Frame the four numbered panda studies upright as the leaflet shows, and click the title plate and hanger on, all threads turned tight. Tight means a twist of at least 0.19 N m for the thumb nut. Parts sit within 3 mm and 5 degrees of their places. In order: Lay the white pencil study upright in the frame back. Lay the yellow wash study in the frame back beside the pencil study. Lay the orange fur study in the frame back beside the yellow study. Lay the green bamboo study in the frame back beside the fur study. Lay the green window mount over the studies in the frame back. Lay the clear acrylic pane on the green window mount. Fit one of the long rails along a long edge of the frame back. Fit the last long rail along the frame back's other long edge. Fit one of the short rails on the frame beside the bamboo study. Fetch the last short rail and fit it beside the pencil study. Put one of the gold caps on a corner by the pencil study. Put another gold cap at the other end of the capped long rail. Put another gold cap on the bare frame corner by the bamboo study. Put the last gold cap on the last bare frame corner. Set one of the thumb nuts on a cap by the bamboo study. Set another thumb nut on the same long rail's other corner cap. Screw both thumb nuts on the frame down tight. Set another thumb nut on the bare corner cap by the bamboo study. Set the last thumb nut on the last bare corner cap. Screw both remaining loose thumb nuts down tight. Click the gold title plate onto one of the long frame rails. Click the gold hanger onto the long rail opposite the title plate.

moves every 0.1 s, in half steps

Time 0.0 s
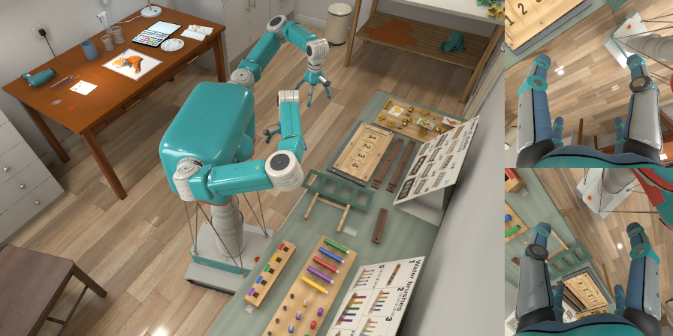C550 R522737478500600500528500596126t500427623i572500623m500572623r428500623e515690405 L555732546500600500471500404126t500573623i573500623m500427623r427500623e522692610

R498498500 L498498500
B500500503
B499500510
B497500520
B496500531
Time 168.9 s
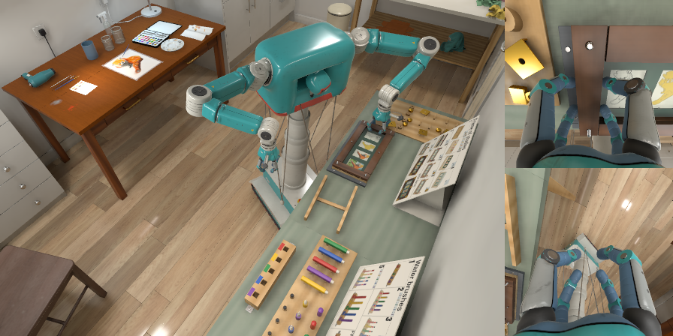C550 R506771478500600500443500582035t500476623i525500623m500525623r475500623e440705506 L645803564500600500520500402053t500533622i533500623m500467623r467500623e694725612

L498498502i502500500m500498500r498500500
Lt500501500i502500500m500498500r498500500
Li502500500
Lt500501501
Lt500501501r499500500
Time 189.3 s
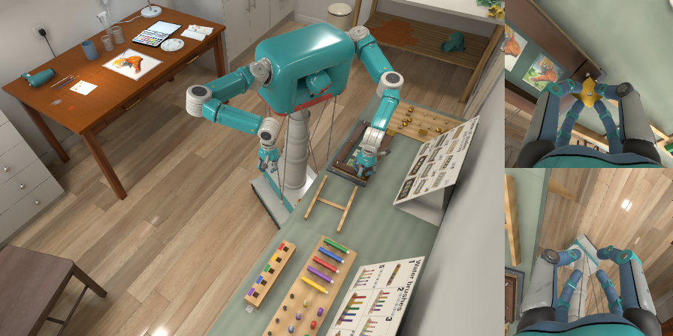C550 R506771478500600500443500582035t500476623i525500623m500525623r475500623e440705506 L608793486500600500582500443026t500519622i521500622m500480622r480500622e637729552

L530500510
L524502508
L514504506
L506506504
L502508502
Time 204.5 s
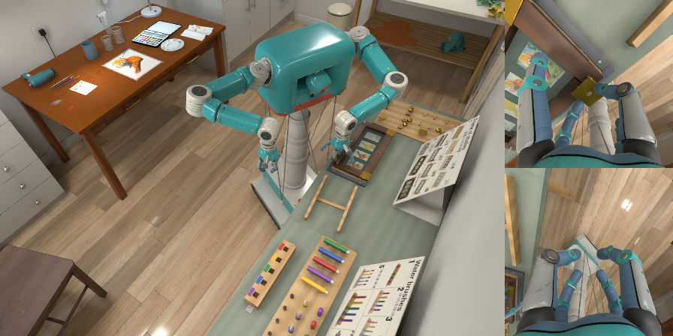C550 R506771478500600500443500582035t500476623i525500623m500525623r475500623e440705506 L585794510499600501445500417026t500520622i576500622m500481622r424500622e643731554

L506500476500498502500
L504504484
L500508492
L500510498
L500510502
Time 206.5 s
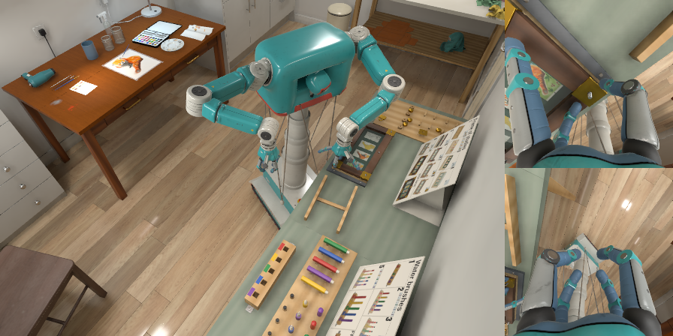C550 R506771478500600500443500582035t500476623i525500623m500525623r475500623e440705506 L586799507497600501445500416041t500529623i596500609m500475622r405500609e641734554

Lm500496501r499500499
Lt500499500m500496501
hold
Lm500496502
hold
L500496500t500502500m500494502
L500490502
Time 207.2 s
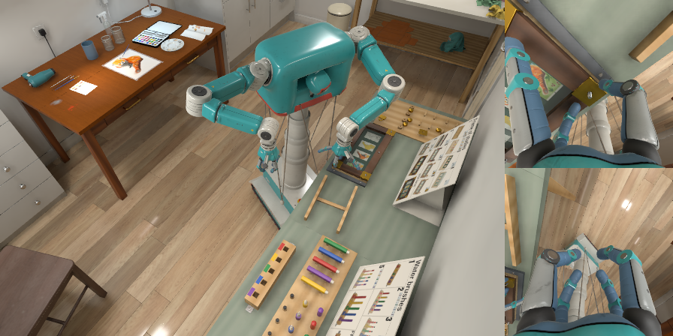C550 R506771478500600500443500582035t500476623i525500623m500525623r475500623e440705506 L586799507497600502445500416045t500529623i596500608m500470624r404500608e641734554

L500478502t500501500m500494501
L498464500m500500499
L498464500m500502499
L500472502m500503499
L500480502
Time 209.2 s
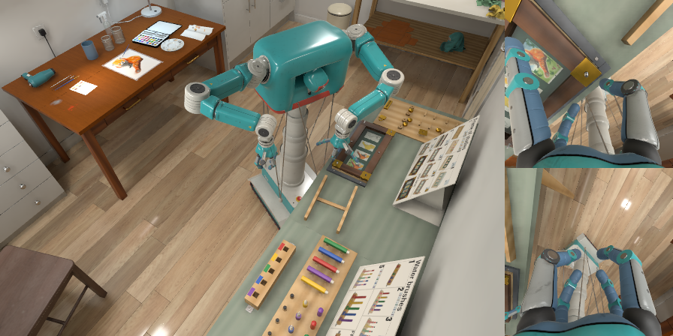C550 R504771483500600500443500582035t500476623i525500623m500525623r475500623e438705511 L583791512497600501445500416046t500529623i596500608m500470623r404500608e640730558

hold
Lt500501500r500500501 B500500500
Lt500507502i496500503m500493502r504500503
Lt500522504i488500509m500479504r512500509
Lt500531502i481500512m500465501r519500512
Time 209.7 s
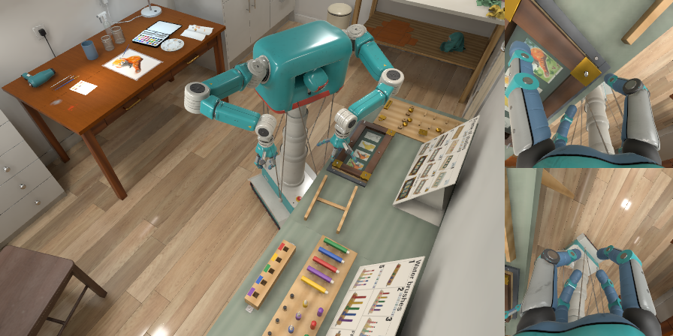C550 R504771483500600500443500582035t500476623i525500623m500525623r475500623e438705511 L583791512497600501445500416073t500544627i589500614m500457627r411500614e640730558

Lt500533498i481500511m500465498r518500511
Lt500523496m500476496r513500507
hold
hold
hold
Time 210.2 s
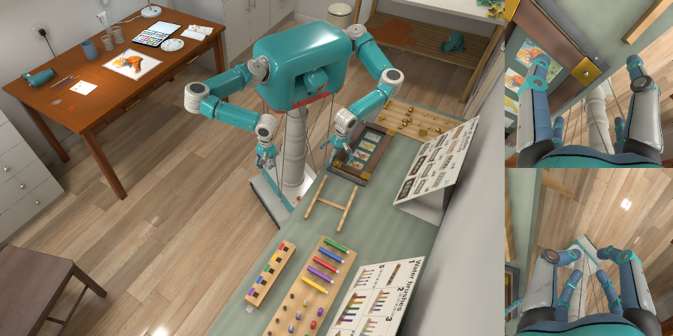C550 R504771483500600500443500582035t500476623i525500623m500525623r475500623e438705511 L583791512497600501445500416126t500573623i573500623m500428624r427500623e640730558

L518498510500492500500t500494500i494500500m500504499r506500500
L540498520500484500500t500487500i487500500m500512500r513500500
L566498533500472500500i488500500r512500500
L586498541502464498500t500491500i489500500m500511500r511500500
L596496545502460498500t500494500i489500500m500510500r511500500
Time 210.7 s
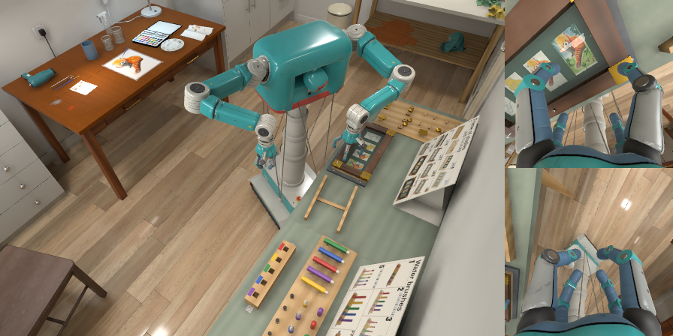C550 R504771483500600500443500582035t500476623i525500623m500525623r475500623e438705511 L597791518497600501463500407106t500559623i559500623m500440624r441500623e653730565

L598496547502458500500t500495500i489500500m500511500r512500500
L598498547502458500500t500495500i489500500m500511500r511500500
L596498547502460498500t500494500i489500500m500511500r512500500
L596498547502458498500t500493500i488500500m500511500r512500500
L598496545502458498500t500492500i488500500m500511500r512500500
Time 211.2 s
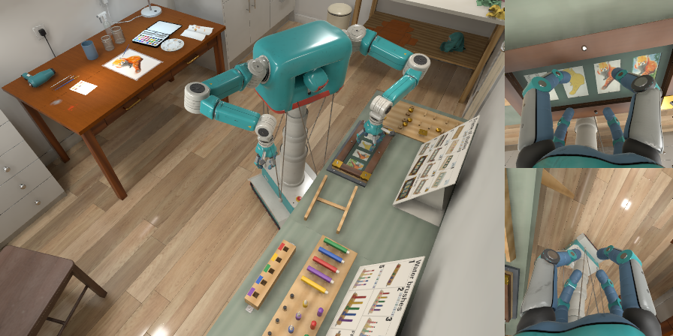C550 R504771483500600500443500582035t500476623i525500623m500525623r475500623e438705511 L624791530498600501502501400080t500550624i543500623m500456624r458500623e675728583

L598496545500460500500t500491500i488500500m500512500r512500500
L598498547500458500500t500492500i494500500m500511500r505500500
L596498545502458498500t500489500i494500500m500506500r505500500
L598498545502458498500t500488500m500504500
L596498545502460498500t500496499i492500498m500507498r508500498
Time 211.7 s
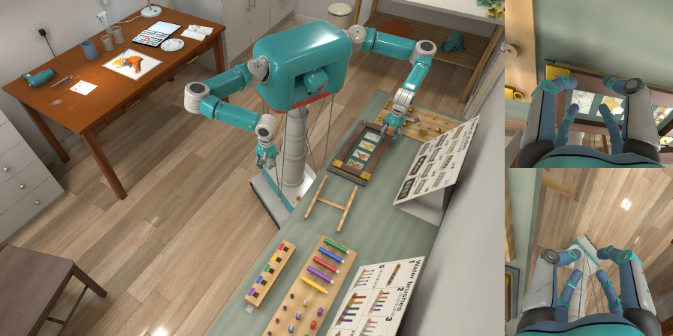C550 R504771483500600500443500582035t500476623i525500623m500525623r475500623e438705511 L654791543498600501545502411050t500533624i530500623m500470624r469500623e688725605

L598498545500460498500t500497500i499500500m500501500r502500500
L600496543500458498500t500497500
L600496539500458500500m500498500
L600498533500460498500i501500500m500499500r499500500
L604498531500460498500
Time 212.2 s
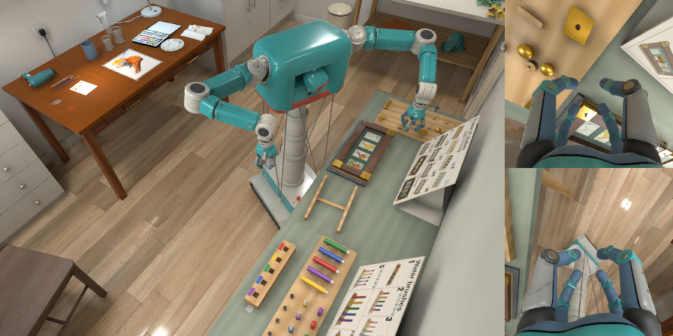C550 R504771483500600500443500582035t500476623i525500623m500525623r475500623e438705511 L682791554499600500576501435046t500530623i530500623m500471623r471500623e692721623

L602498529500460498500
L592498525500464498500
L566498519500474498500
L538498510500484498500
L516500506
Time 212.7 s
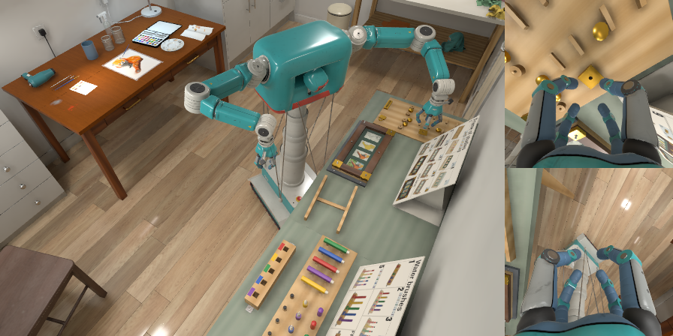C550 R504771483500600500443500582035t500476623i525500623m500525623r475500623e438705511 L700791558500600500589500455046t500530623i530500623m500470623r471500623e693720629

L504502502
hold
L498500500
hold
hold
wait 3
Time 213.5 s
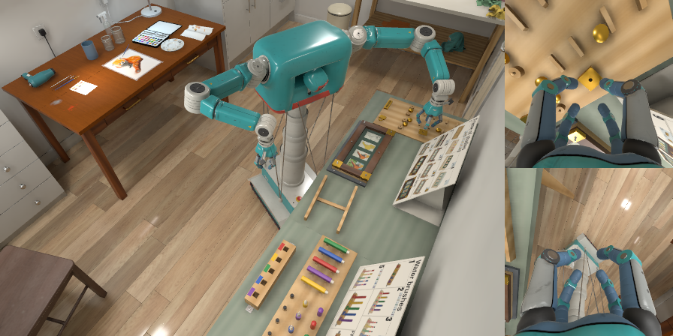C550 R504771483500600500443500582035t500476623i525500623m500525623r475500623e438705511 L701792558500600500590500456046t500530623i530500623m500470623r471500623e693720629

hold
L498498500
hold
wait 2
L500508500
L500522500
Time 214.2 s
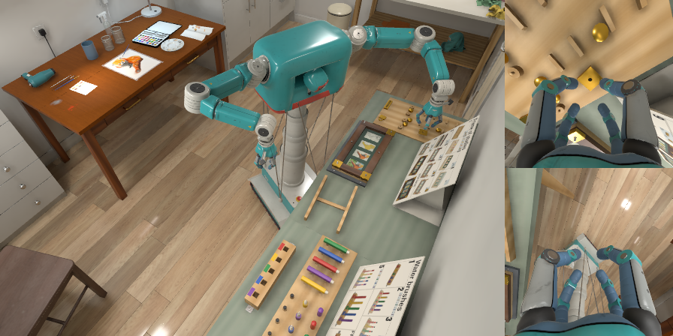C550 R504771483500600500443500582035t500476623i525500623m500525623r475500623e438705511 L701792558500600500590500456046t500530623i530500623m500470623r471500623e693721628

L502536498e498512492
L502542498
L500538500
L500530502
L500516500
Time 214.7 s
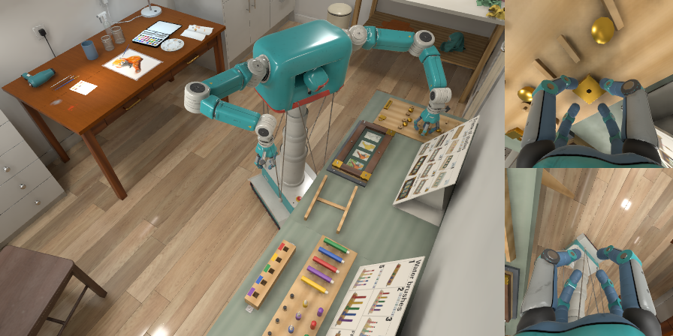C550 R504771483500600500443500582035t500476623i525500623m500525623r475500623e438704511 L701803558500600500590500456046t500530623i530500623m500470623r471500623e692725626

L500508502
hold
hold
Lt500495500i496500500m500504500r504500500
Lt500494500i495500500m500505500r505500500
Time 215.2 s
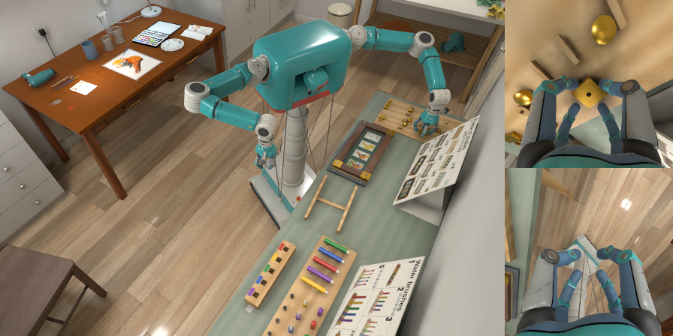C550 R504771483500600500443500582035t500476623i525500623m500525623r475500623e438704511 L701805558500600500590500456042t500527623i528500623m500472623r472500623e692726626

Lt500494500i495500500m500505500r505500500
Lt500494500i495500500m500505500r505500500
Lt500496500i495500500m500505500r505500500
Lt500500499i499500500m500501500r505500500
Lt500496499i497500499m500504499r503500499
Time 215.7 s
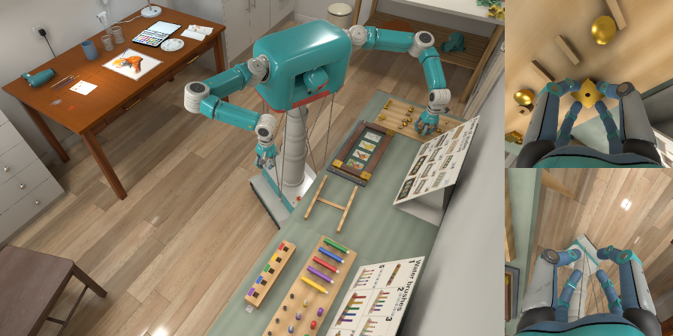C550 R504771483500600500443500582035t500476623i525500623m500525623r475500623e438704511 L701805558500600500590500456034t500523624i524500624m500476624r478500624e692726626

Lt500492497i491500497m500509497r507500497
Li490500496m500510496r508500496
hold
Lt500496498i492500497m500507497r507500497
Lt500495498i491500496m500509496r508500497
Lt500494498i489500496m500510496r509500496
Lt500493497i488500495m500512495r511500495
L500500500
L500496500
L500488500
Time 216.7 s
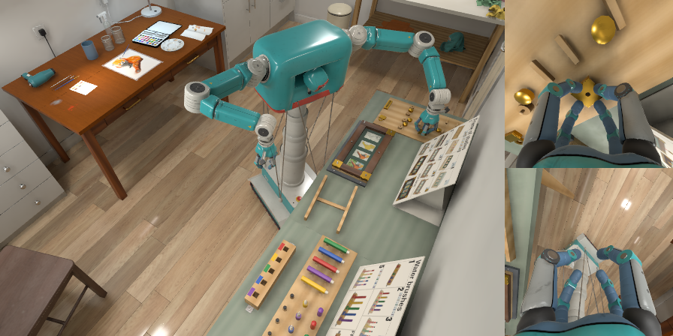C550 R504771483500600500443500582035t500476623i525500623m500525623r475500623e438704511 L701804558500600500590500456026t500518622i522500623m500479623r480500622e692726626

L500476502
L498460502
L494448502
L478450504
L456462508500502500500
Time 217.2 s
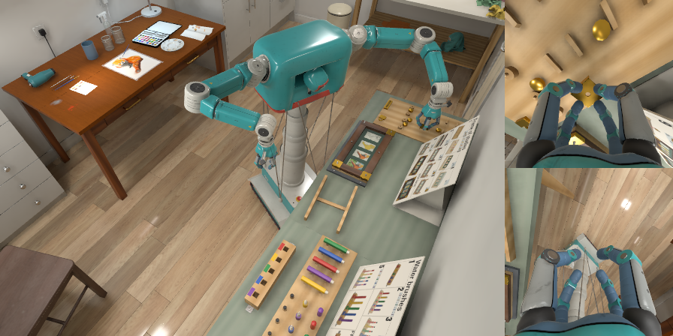C550 R504771483500600500443500582035t500476623i525500623m500525623r475500623e438704511 L699794558500600500590500456026t500518622i522500623m500479623r480500622e693721628

L426476513500504500500
L404490519500504500500
L394498521500504502500
L392498521500506502500
L394496519500506500500
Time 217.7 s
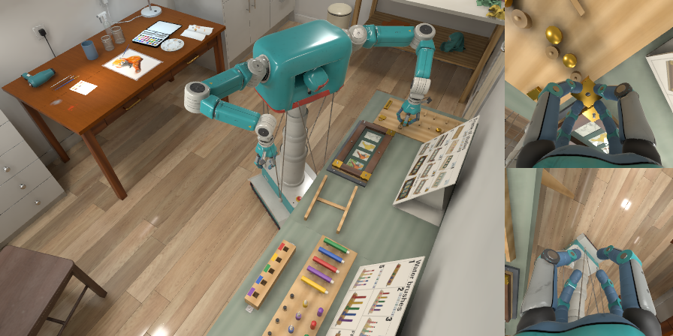C550 R504771483500600500443500582035t500476623i525500623m500525623r475500623e438704511 L674792563500600500588500452026t500518622i522500623m500479623r480500622e693719631

L394498519500504500500e500508480
L392498521500504502500e498510470
L392496521500506502500e496520462
L392496521500506502500e492524450
L394498521500504500500
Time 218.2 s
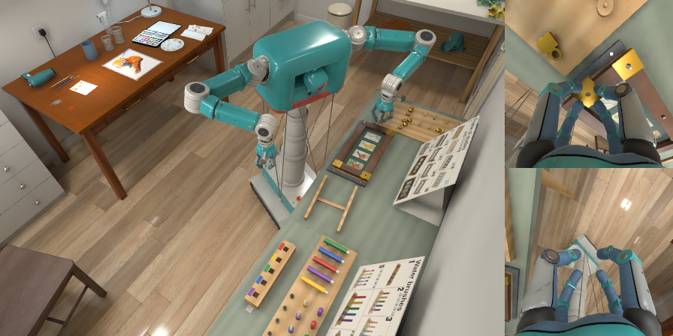C550 R504771483500600500443500582035t500476623i525500623m500525623r475500623e438705511 L644792568500600499585500447026t500518622i522500623m500479623r480500622e692723621

L398498519500504500500
L406500517502504502500
L432502513502504502500
L458504508
L482504504
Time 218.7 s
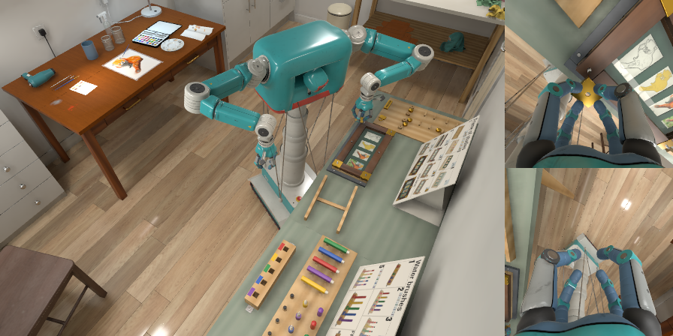C550 R504771483500600500443500582035t500476623i525500623m500525623r475500623e438705511 L623793572500600500583500445026t500518622i522500623m500479623r480500622e687732606

L496500502
L500498502
hold
hold
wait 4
L506498502
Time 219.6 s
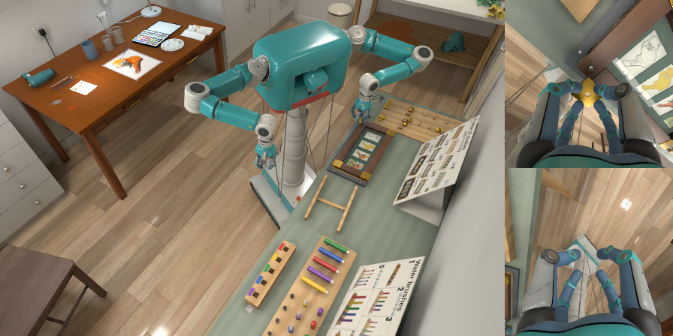C550 R504771483500600500443500582035t500476623i525500623m500525623r475500623e438705511 L623793572500600500583500445026t500518622i522500623m500479623r480500622e687733606

L516498502
L526498502
L534498504
L530502504
L520504502
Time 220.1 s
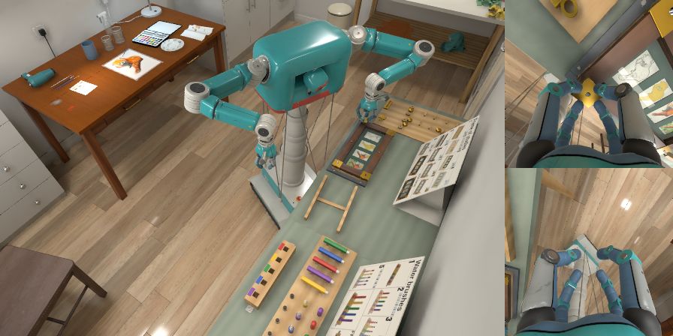C550 R504771483500600500443500582035t500476623i525500623m500525623r475500623e438705511 L630794573500600500583500445026t500518622i522500623m500479623r480500622e690730613

L510508502
L504510502
L500510502
L498510500
L498512500e498502494
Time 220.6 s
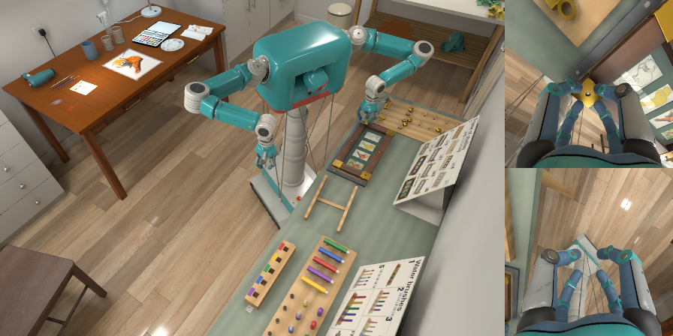C550 R504771483500600500443500582035t500476623i525500623m500525623r475500623e438705511 L631797573500600500583500445026t500518622i522500623m500479623r480500622e690732614

L500512502e498502496
L500506502
L500504502
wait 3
Lt500495497i490500495m500510495r509500496
Lt500500499i496500498m500503498r503500498
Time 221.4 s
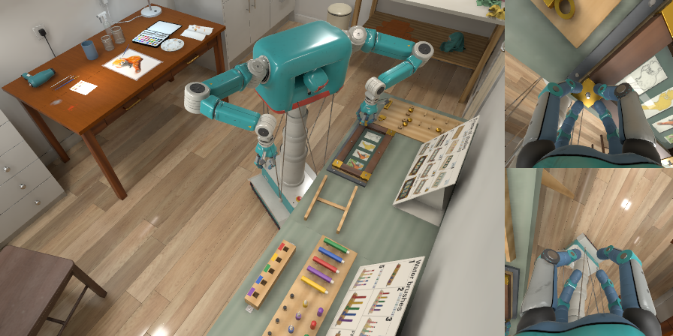C550 R504771483500600500443500582035t500476623i525500623m500525623r475500623e438705511 L631799573500600500583500445026t500518622i522500623m500479623r480500622e690732614

Lt500507500i503500500m500496500r495500500
Lt500509501i506500501m500493501r492500501
Li507500501r492500501
Lr495500501
Li502500500
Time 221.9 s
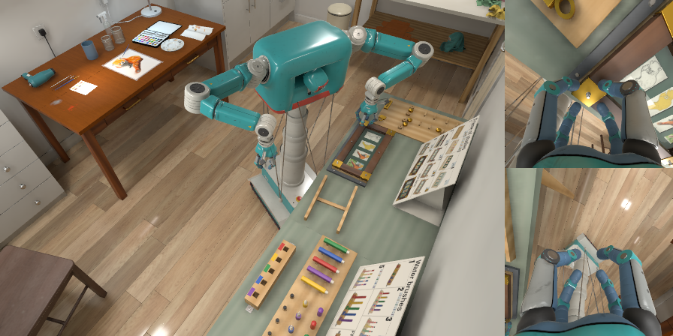C550 R504771483500600500443500582035t500476623i525500623m500525623r475500623e438705511 L631799573500600500583500445041t500527623i527500623m500473623r473500623e690732614

hold
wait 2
L498488502t500502500i501500500m500498500r499500500
L500476502
L510464504500496500500i501500500
L524460510500490500500t500496500i496500500m500504500r504500500
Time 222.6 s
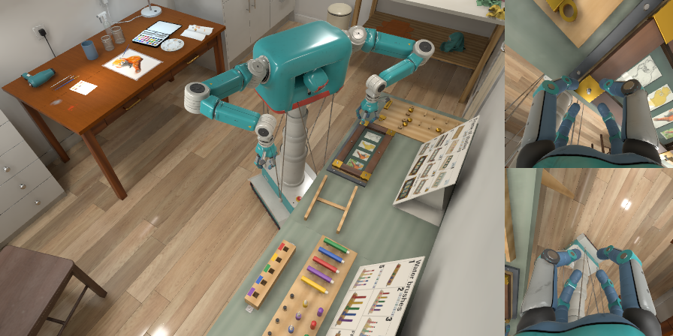C550 R504771483500600500443500582035t500476623i525500623m500525623r475500623e438705511 L631796573500600500584500445045t500529623i528500623m500471623r471500623e690729615

L552470523500482500500t500497500i495500499m500506499r505500499
L576484533500472500500i497500500m500503500r503500500
L590494539500466498500t500498499i497500499m500504499r503500499
L594498539500464498500t500494498i492500497m500508497r508500497
L596498539500464500500t500499500i498500500m500502500r501500500
